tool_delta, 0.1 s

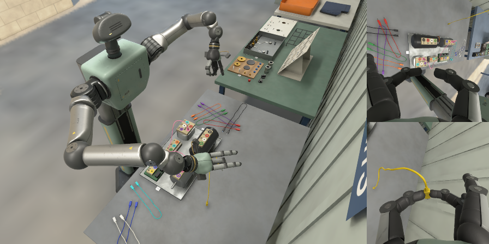R 117 807 480, 75 58 31, 64 -76 -13, 6, tips 0 -14 129, 23 78 145, 0 10 131, -23 82 143. L 131 833 1074, -9 83 -56, -53 -52 -68, 22, tips 0 21 129, 23 -103 129, 0 -19 130, -23 -100 132. Base. Camera 1247, -3 75 66, 100 4 0

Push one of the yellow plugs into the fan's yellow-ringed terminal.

R517459503506505520494t500506497i500500500m500489494r500497501 L500501500500500500501t500500500i500501500m500500500r500496496 B500500500
